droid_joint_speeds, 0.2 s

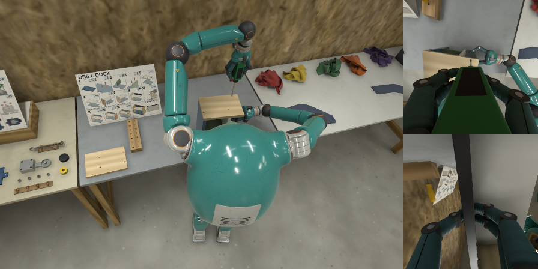R joints 54 54 -75 90 0 54 -32, 387 -34 133, -15 99 3, -99 -15 2, 9, tips 0 -14 145, 12 11 145, -12 12 145. L joints 131 36 -81 81 -55 96 -1, 387 -32 418, 1 0 -100, 26 -97 1, 35, tips 0 26 144, 12 -26 146, -12 -25 146. Torso joints 487. Base. Camera -552 215 1235, 58 -7 -81, -3 -100 7

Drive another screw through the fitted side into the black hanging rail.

[0.00, 0.00, 0.00, 0.00, 0.00, 0.00, 0.00, 1.00, 0.000, 0.000, 0.000, 0.000, 0.000, 0.000, 0.000, 0.000, 0.000, 0.00, 0.00, 0.00, 0.00, 0.00, 0.00, 0.00, 0.84, 0.000, 0.000, 0.000, 0.000, 0.000, 0.000, 0.000, 0.000, 0.000, 0.000, 0.000, 0.000, 0.00]
